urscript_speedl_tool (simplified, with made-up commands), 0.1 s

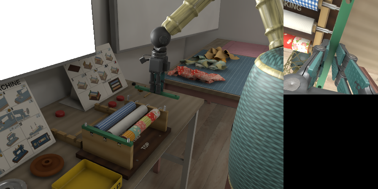R 88 454 1082, 0 100 0, 49 0 87, 16. Base. Camera 1394, 2 41 91, 100 -4 0

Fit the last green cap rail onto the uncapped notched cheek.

speedl(in_tool([0.052, -0.069, 0.031, 0.00, 0.00, 0.00]), a=5)
rq_move(233)
set_base([0.000, 0.000, 0.00])
